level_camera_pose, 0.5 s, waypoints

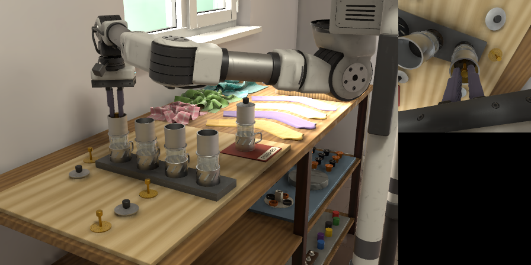R -233 364 1221, 0 100 0, -100 0 1, 12. Base. Camera 540, -1 33 94, 100 2 0
R442591555500600500400500501012 B500500500

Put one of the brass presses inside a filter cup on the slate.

R442594555500600500400500501027
